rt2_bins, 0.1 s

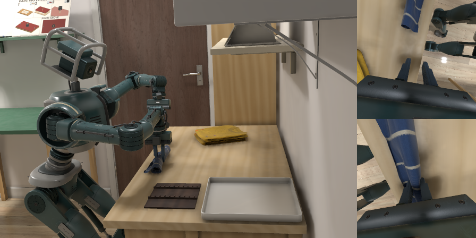R 376 9 19, 0 0 -100, 100 0 0, 19. L 326 240 116, -1 -26 -96, -100 0 1, 30. Base. Camera 775 -1588 591, -18 95 -24, 98 17 -6

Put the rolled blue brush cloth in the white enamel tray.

0 128 128 131 128 128 128 221 128 128 128 128 128 128 186 128 128 128
